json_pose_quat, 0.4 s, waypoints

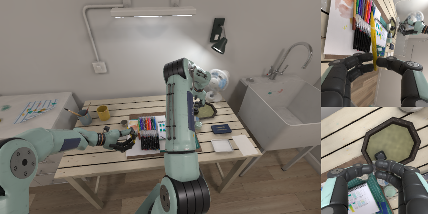R 338 -868 112, 13 -21 -97, -95 -29 -7, 3, tips 0 -14 159, 15 11 161, -15 12 160. L 433 -349 158, -32 -75 -58, -23 -53 82, 4, tips 0 15 158, 15 -11 160, -15 -11 159. Camera 22 -66 838, 46 -58 -67, -78 -62 0
{"right": {"position": [0.338, -0.868, 0.112], "rotation": [0.047, 0.795, -0.594, 0.118], "gripper": 0.003, "thumb": [0.000, -0.014, 0.159], "index": [0.015, 0.011, 0.161], "middle": [-0.015, 0.012, 0.160]}, "left": {"position": [0.433, -0.349, 0.158], "rotation": [0.451, 0.870, -0.177, -0.090], "gripper": 0.004, "thumb": [0.000, 0.015, 0.158], "index": [0.015, -0.011, 0.160], "middle": [-0.015, -0.011, 0.159]}}

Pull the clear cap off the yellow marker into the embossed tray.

{"right": {"position": [0.290, -0.961, 0.083], "rotation": [0.045, 0.799, -0.596, 0.072], "gripper": 0.000, "thumb": [0.000, -0.007, 0.154], "index": [0.015, 0.003, 0.157], "middle": [-0.015, 0.005, 0.157]}, "left": {"rotation": [0.451, 0.870, -0.177, -0.091], "gripper": 0.000, "thumb": [0.000, 0.001, 0.149], "index": [0.015, 0.001, 0.153], "middle": [-0.015, 0.000, 0.153]}}
